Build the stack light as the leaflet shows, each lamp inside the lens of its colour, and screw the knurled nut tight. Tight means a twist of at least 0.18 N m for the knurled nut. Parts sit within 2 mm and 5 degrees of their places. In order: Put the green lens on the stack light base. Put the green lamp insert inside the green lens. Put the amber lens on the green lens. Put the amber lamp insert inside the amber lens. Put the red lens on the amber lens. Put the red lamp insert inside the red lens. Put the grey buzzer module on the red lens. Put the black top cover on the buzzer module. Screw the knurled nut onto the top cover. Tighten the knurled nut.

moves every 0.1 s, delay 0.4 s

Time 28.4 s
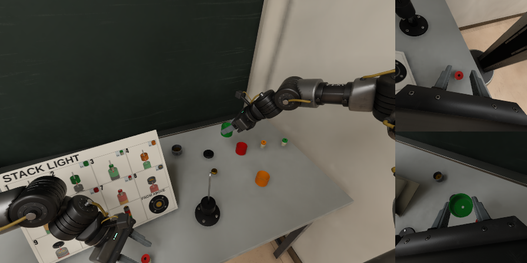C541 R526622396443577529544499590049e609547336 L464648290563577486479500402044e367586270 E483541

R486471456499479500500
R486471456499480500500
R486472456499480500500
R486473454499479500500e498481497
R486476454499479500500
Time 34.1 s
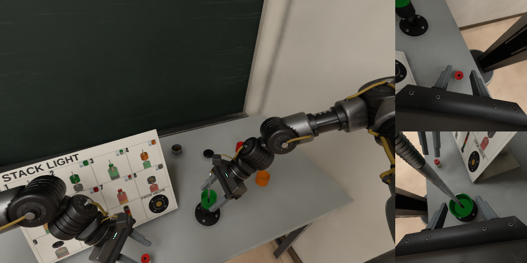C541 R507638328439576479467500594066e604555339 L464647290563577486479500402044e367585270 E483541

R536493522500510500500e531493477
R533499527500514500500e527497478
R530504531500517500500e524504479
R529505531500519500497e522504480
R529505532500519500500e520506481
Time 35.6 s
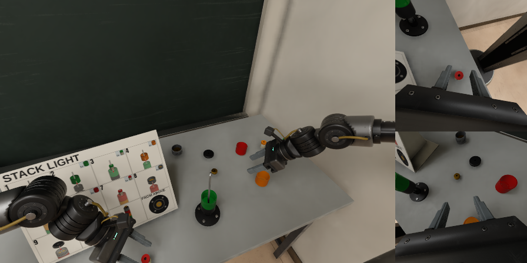C541 R552639367441577525539500592057e635555314 L464648290563577486479500402044e367585270 E483541

R531504530500519499497
R531505530500519500500
R531505530500519500500
R532505530501519500500
R532505529501519500496
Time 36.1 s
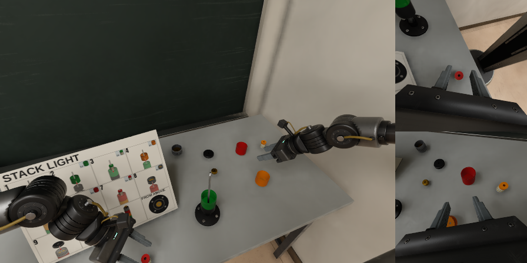C541 R567642383453577543567500574050e636556313 L464648290563577486479500402044e367585270 E483541

R532505529500519500500
R532504530500520499500e491500511
R532505529500519499500e489500513
R532505529501519500497
R530505526500518500500
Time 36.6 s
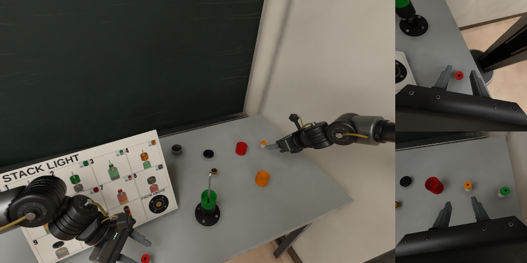C541 R584645399469577557588500547046e634558315 L464648290563577487479500402044e367585270 E483541

R527504523500516499500
R522502520500513499500
R517502514500510500500
R511501510500507500500
R508501506500505500500
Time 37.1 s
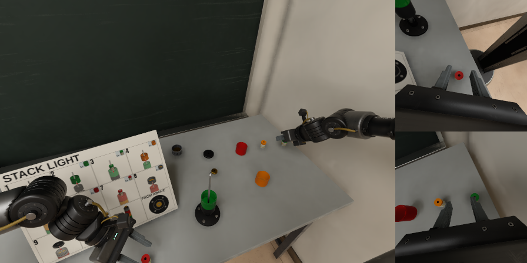C541 R599647413489577563599500517043e628560321 L464648290563577486479500402044e367586270 E483541

hold
hold
hold
hold
hold
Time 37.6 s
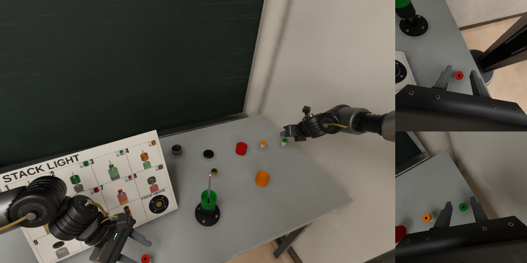C541 R605648418497577564600500505043e625561324 L464648290563577486479500402044e367586270 E483541

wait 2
R500506499
R500512499
R500516499
R500515500
R500512500e495504504
R500507500
hold
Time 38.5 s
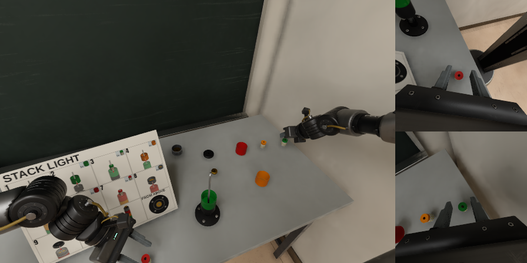C541 R605651418497577564600500505043e624564324 L464648290563577486479500402044e367586270 E483541

hold
hold
R500500500501500500493
hold
hold
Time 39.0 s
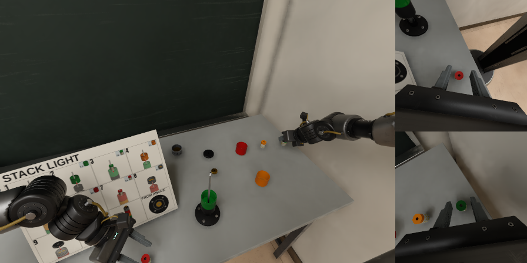C541 R605656418497577564600500505043e623565325 L464648290563577486479500402044e367585270 E483541

R500499500500500500493
hold
R500500500500500500493
hold
R499500500500500500493
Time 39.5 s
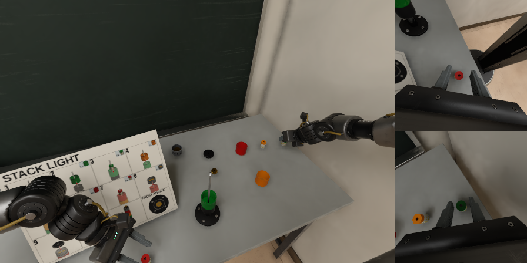C541 R605656418497576565600500505029e623565325 L464648290563577486479500402044e367585270 E483541

hold
R500500500499500500493
hold
hold
hold
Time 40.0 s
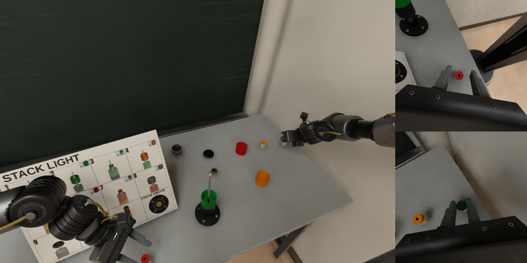C541 R605656418497576565600500505023e623565325 L464648290563577486479500402044e367585270 E483541

R500490499
R498478498500499500500
R491466494500495500500
R483461487500491500500
R475466480500486500500
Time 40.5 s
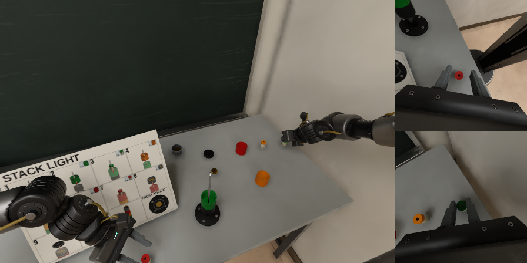C541 R605655418497577564600500505023e624564325 L464648290563577486479500402044e367585270 E483541

R469476475500482500500e516486484
R466482473500480500500e514489485
R466484473500480500500e511492487
R466484472500480500500
R465483472500480500500
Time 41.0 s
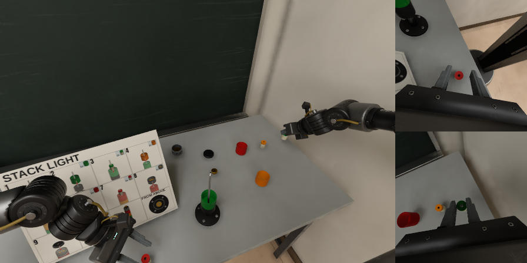C541 R596638410485577563597499524023e632556318 L464648290563577486479500402044e367585270 E483541

R465483471499480500500
R465483471499480500500
R466483471499480501500
R467483471499481501500
R467483471500481500500
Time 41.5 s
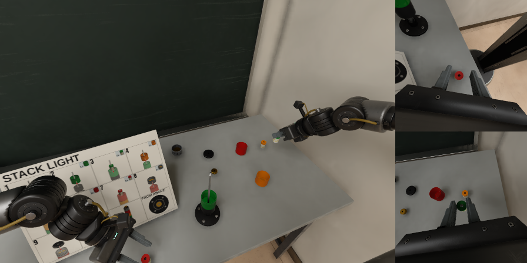C541 R578630396465577554583499555023e637553312 L464648290563577486479500402044e367585270 E483541

R466483471500480500500e499491501
R467484471500480500500
R467483471499480500500
R467483471499480500500
R467483470500480500500
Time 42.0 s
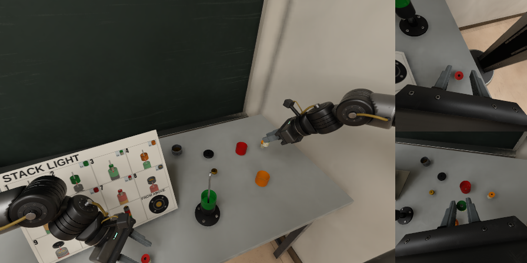C541 R561621381449577539560499580023e638550310 L464648290563577486479500402044e367585270 E483541

R468483471500481500500
R468483470499481500500
R468483471499481500500e489486513
R468483470500480500500
R469482470500480500500
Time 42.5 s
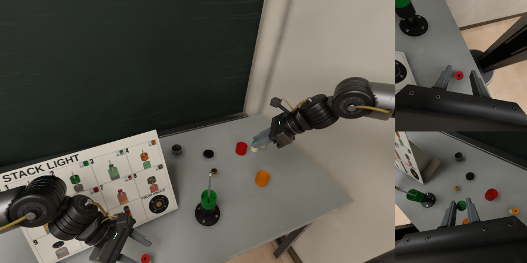C541 R543611364438577517525499597023e635546313 L464648290563577486479500402044e367585270 E483541

R469483470499481500500
R469483470499480500500
R470483471500480501500
R470483471500481501500e477483516
R470483470500481500500
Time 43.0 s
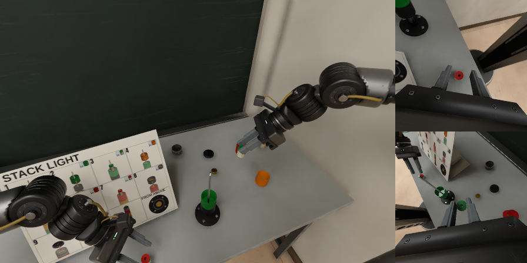C541 R529603350437577497495500600023e627540321 L464648290563577486479500402044e367585270 E483541

R472484472500482500500
R475485475499484500500
R479488479499486500500
R484490484500489500500
R489493489500493501500
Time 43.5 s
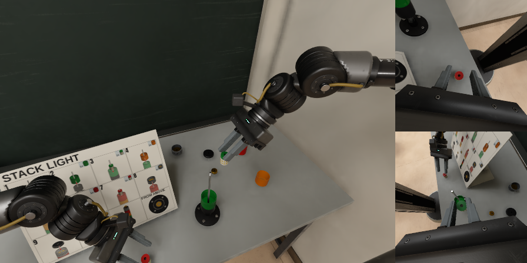C541 R514595335441577476461500592023e615531329 L464648290563577486479500402044e367585270 E483541

R493496493500496501500
R497498496500498500500
R500499499500499500500
hold
hold
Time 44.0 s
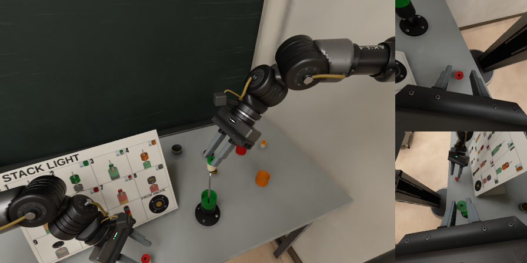C541 R507590327446577466446500584023e606528334 L464648290563577486479500402044e367585270 E483541

hold
hold
hold
R499500501
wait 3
R501507500
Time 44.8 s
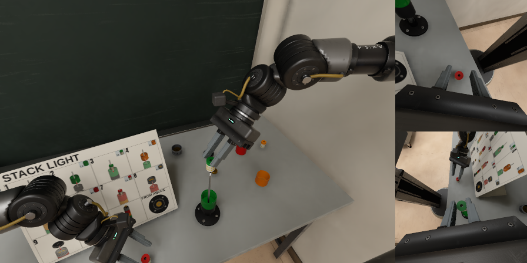C541 R506590327446577465446500584023e606528334 L464648290563577486479500402044e367585270 E483541

R502515501
R501517501
R501516501e498504502
R500518500e498505503
R500521499
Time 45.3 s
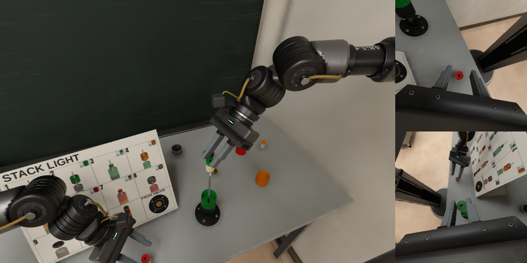C541 R507593327446577465445500584023e606529334 L464648290563577487479500402044e367585270 E483541

R500529500
R501537501
R500542500
R500542500
R500541500e493523506
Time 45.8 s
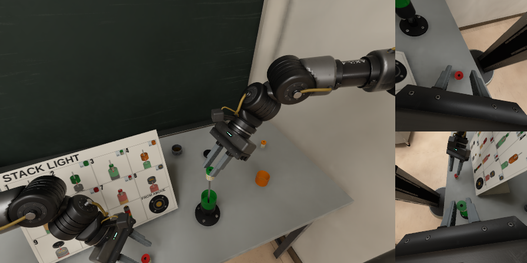C541 R507604327446577465445500584023e605534336 L464648291563577487479500402044e367585270 E483541

R501538500e494519505
R500531499
R500524500
R500516500
R501510500
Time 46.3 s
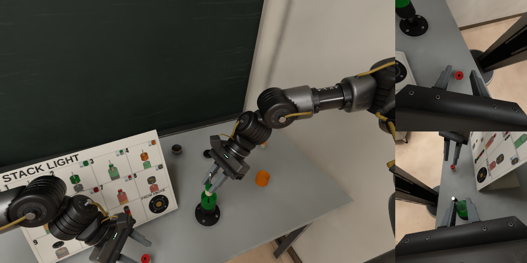C541 R507625327446577465445500584023e601546340 L464648290563577486479500402044e367585270 E483541

hold
R500501500
hold
hold
R500500500500500500517
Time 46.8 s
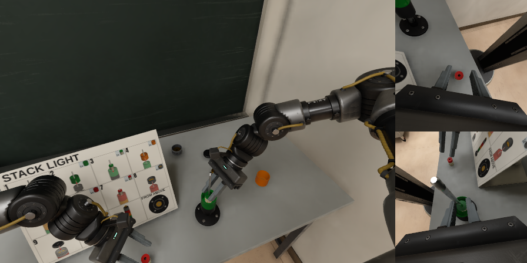C541 R507633327446577465446500584023e600551341 L464647290563577486479500402044e367585270 E483541

hold
hold
hold
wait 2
R508496505
R517492510
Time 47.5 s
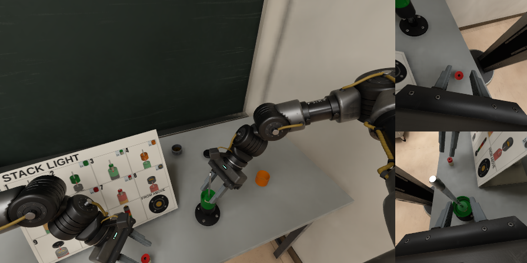C541 R507633327446577465446500584040e600551341 L464647290563577486479500402044e367585270 E483541

R529489517500501500500
R537491522500504500507
R543499526500508500500e532497479
R545510527500512500513e534501478
R546516527500514500500
R546518527500515500506
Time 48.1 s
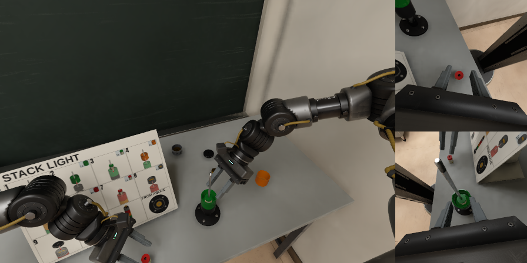C541 R515630333446577466447500585040e609549336 L464647290563577486479500402044e367585270 E483541

R547519527500516500500
R546518526500516500505
R544517525500515500500
R540516523500513499503
R533513519500511499500
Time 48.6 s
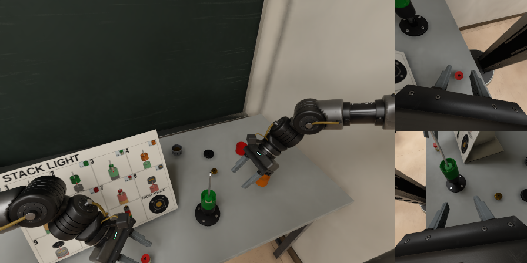C541 R538636347439577479467500594059e625552324 L464648290563577486479500402044e367585270 E483541

R525510515500509500500e507503492
R517507510501506500500e504499495
R510504506501503500500e502499499
R505501503500502500500e502501499
hold
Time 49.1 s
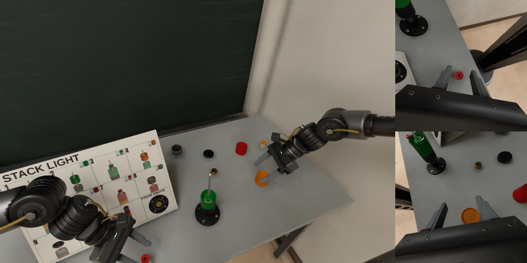C541 R560644359436577494491500600067e633556316 L464648290563577486479500402044e367585270 E483541

hold
hold
hold
R500509500
R500518501
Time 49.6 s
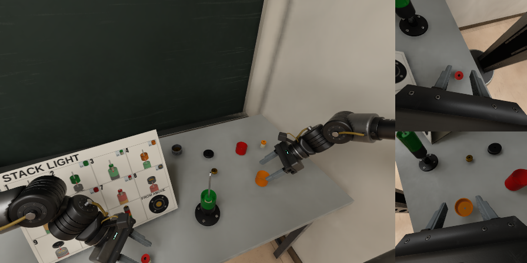C541 R562645361436576496495500600067e633556316 L464647290563577486479500402044e367585270 E483541

R500524501
R499523501
R500518500
R500511500
hold
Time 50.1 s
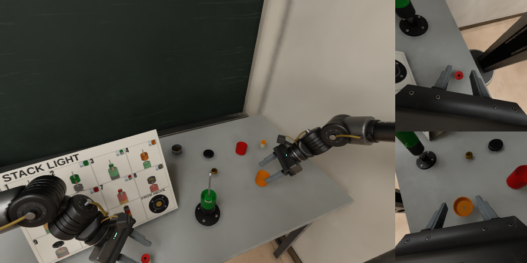C541 R562651361436576496495500600067e631559318 L464647290563577486479500402044e367585270 E483541

R499501500
hold
R500500500500500499493
hold
hold
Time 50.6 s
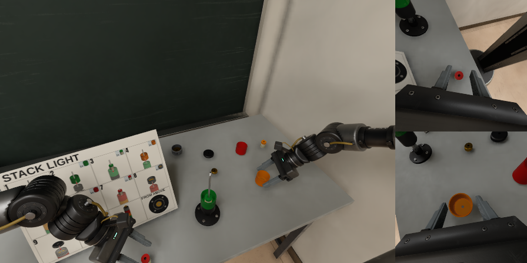C541 R562657362436576496495500600067e630561319 L464647290563577486479500402044e367585270 E483541

R500500499500500500493
hold
R500500500500500500493
hold
R500499500500500500493
hold
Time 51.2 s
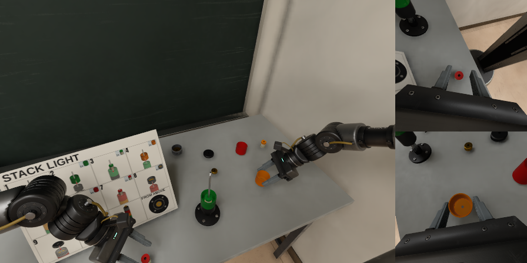C541 R562657361436577496495500600055e630561319 L464647290563577486479500402044e367585270 E483541

R500500500500500500493
hold
hold
hold
R500490500
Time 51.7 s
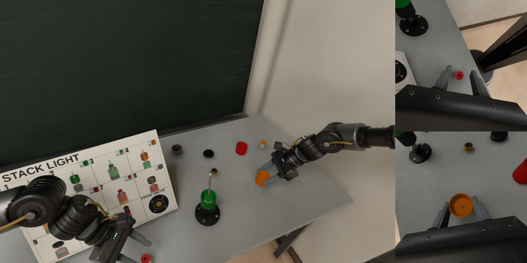C541 R562657362436577496495500600049e630561319 L464647290563577486479500402044e367585270 E483541

R499480499
R495467497501499500500
R489459493500497501500
R481455488500494500500
R473457484500492500500
R468460481499491500500
R466461480499490500500
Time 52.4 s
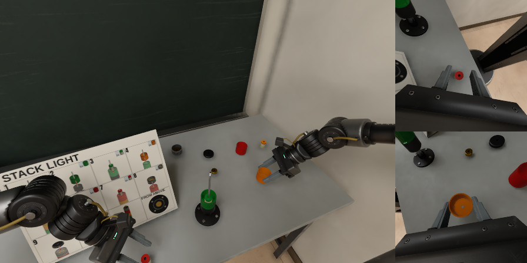C541 R561647361436577497494499600049e633556316 L464647290563577486479500402044e367585270 E483541

R467461479500490500500e490481509
R467461479500490500500e490482510
R467461480499490501500e487482512
R467462480499490500500
R467460481500490500500
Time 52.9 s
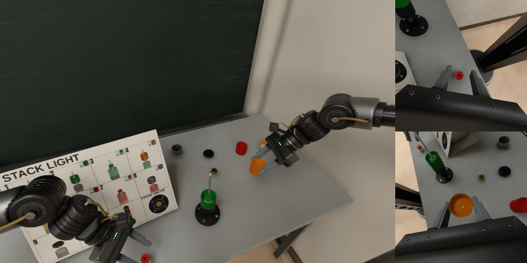C541 R547626352438577487480500598049e631548318 L464648290563577486479500402044e367585270 E483541

R467461480500491500500
R466463479500491501500
R465466478499490501500
R465473479499491500500e474480516
R467482480500492500500e473483515
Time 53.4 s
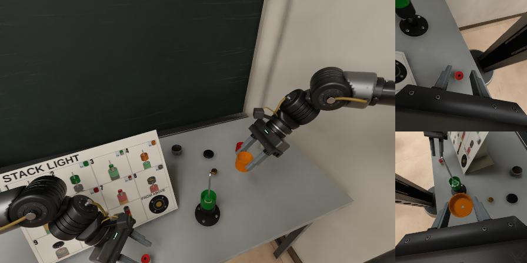C541 R530606341441577477463500593049e624539324 L464648290563577486479500402044e367585270 E483541

R471489483500493500500
R477494486500495501500
R485498490500497501500
R491500494500498501500
R495500497
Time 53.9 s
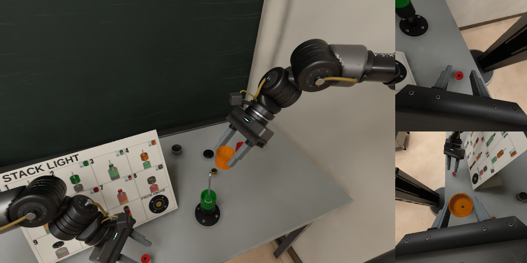C541 R513592331445577468449500586049e611530332 L464648290563577486479500402044e368585270 E483541

hold
R500499500
hold
hold
R500500500
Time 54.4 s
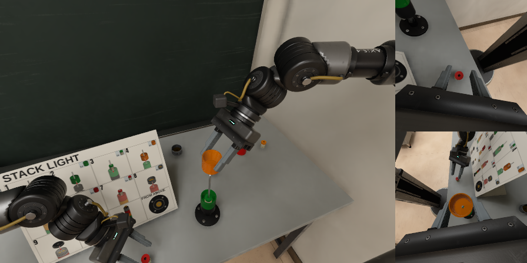C541 R507591327446577465446499584049e606530334 L464648290563577486479500402044e367585270 E483541

R500501500
R500508500
R500515501
R500518501
R500517501
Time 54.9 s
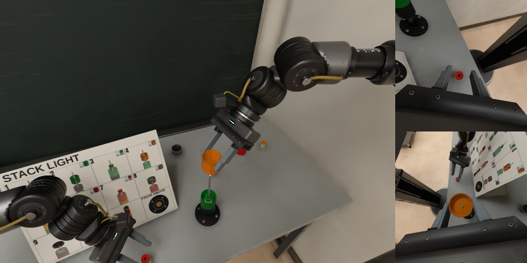C541 R507591327446577465446499584049e607530334 L464648290563577486479500402044e367585270 E483541

R501519500
R501523500e497509503
R500531500
R500538500
R500542500
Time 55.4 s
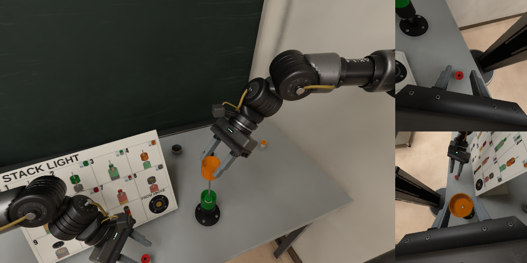C541 R507600327446577465445499584049e606535336 L464648290563577486479500402044e367585270 E483541

R500541500
R500534500500500499500
R500526500
R500518500e497506503
R501511500
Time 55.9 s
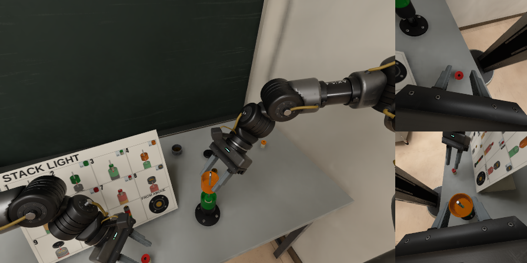C541 R507619327446576465445500584049e603545339 L464648290563577486479500402044e367585270 E483541

hold
R500501499
hold
hold
hold
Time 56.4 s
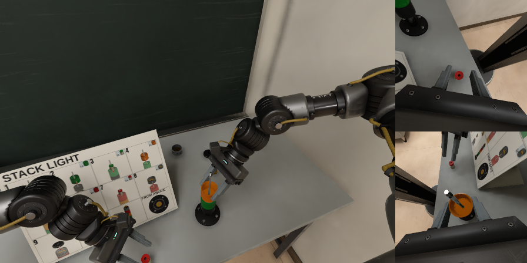C541 R507628327447577465445500584049e602549340 L464648290563577486479500402044e367585270 E483541

R499500501
R499500501500501500500
R499501501500507500500
R499503501500513501500
R499503501500516501500
R500503501500516500500
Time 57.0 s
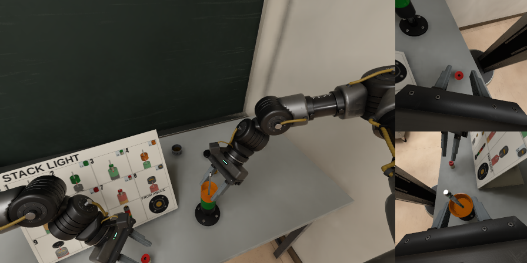C541 R507628327447577465446500584049e601549340 L464648290563577486479500402044e367585270 E483541

R500502501500511500500
hold
hold
hold
R499500500500500500517
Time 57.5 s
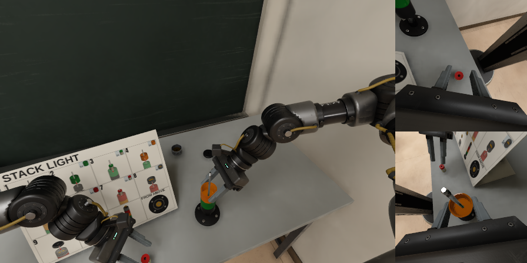C541 R506629328439577479467500594049e607553337 L464648290563577486479500402044e367585270 E483541

hold
hold
hold
hold
hold
hold
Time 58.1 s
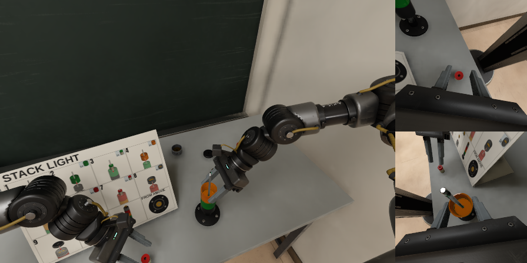C541 R506629328439577479468500595066e607553337 L464648290563577486479500402044e367585270 E483541

hold
R509497503
R519493506
R530489512500501500500
R536489518500503500497
R537496529500508500500e529496478
R534506537500513500500e524500481
R532511543500516500497e520503484
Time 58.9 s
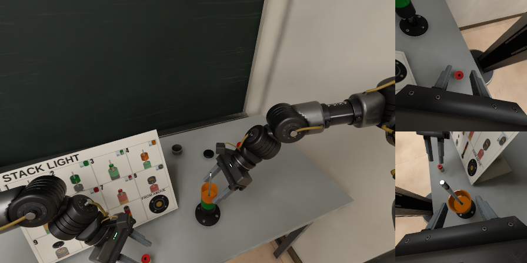C541 R512627330439577479468500595066e614551333 L464648290563577486479500402044e368585270 E483541

R532513545500517500494
R532514546500517500500
R533514546501517500497
R533514545501518499500
R533514546500518499500
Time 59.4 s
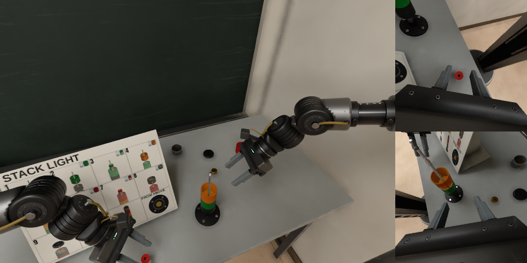C541 R529628347436576491486500599057e625552324 L464648290563577486479500402044e367585270 E483541

R533514545500518500500
R533514545500517500495e499504501
R534514546501518500500
R533513546501518500497
R533514545500518500500
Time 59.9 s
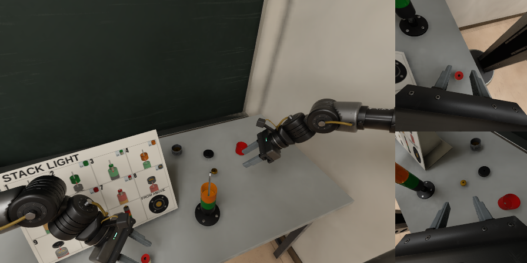C541 R546635371437577511517500598054e629556321 L464648290563577487479500402044e367585270 E483541

R532513545500517500500
R531512542501516499500
R528511538501515499496
R523509531501513500500
R518507524500510500500
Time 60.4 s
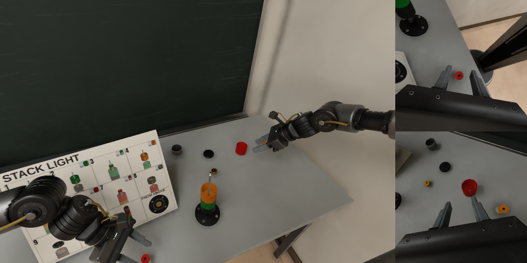C541 R563643395443576529547501589046e626560323 L464648290563577487479500402044e367585270 E483541

R511505516500506500500
R506503510500504499500
R503502504
hold
hold
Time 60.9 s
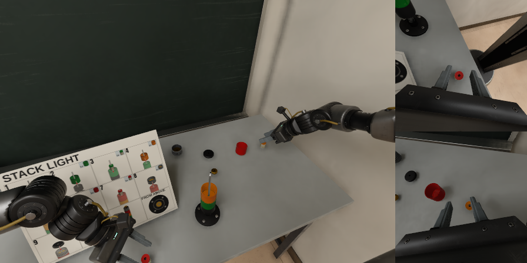C541 R575647412451577541565500576042e621565327 L464648290563577486479500402044e367585270 E483541

hold
R500506500
R500512500e496504502
R499515500e495507502
R500514500e495507503
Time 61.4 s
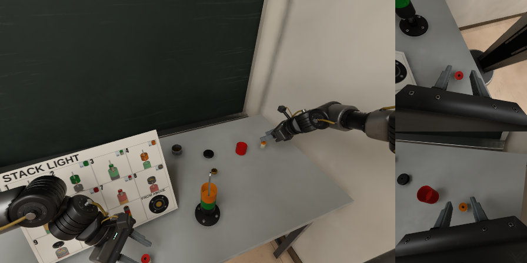C541 R577648413452577543567500575042e620565328 L464648290563577486479500402044e367585270 E483541

R500511499
R500507500501500501500
R500503500
R500501500500500500500
hold
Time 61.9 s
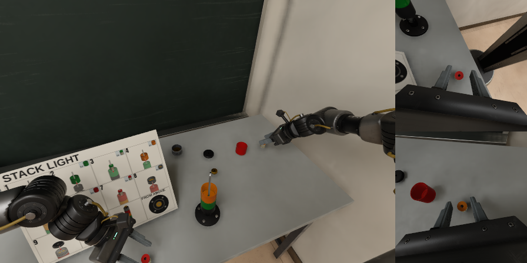C541 R577655413452577543567500575042e618568329 L464648290563577486479500402044e367585270 E483541

R500500500500500500493
hold
R500500499500500500493
R500499500500500500493
hold
